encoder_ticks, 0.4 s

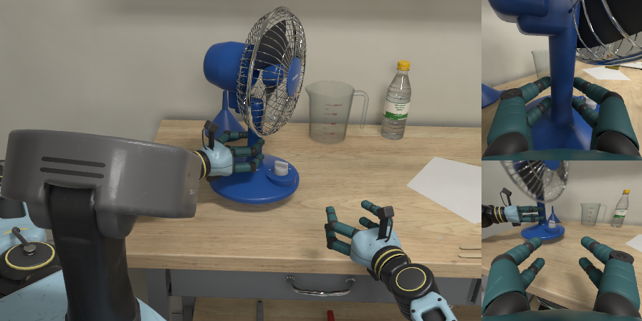R joints 72 22 -78 80 137 -9 26, 619 122 97, 44 90 -5, 90 -44 0, 56, tips 19 -36 131, 19 36 131, -19 36 131, -19 -36 131. L joints 84 81 -94 99 -40 -15 -142, 659 417 116, 99 -10 -1, -10 -99 0, 26, tips 18 21 129, 19 -21 130, -19 -21 130, -19 21 130. Torso joints 576. Camera -102 -336 681, 60 63 -49, 73 -69 2
2869,2302,1158,2956,3608,1943,2339,56,19,-36,131,19,36,131,-19,36,131,-19,-36,131,3006,2968,976,3169,1595,1876,438,26,18,21,129,19,-21,130,-19,-21,130,-19,21,130,576

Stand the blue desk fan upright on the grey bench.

2870,2305,1156,2962,3608,1946,2340,56,19,-36,131,19,36,131,-19,36,131,-19,-36,131,3036,2928,952,3089,713,1934,1318,11,19,-4,118,19,17,108,-19,17,108,-19,-16,108,576
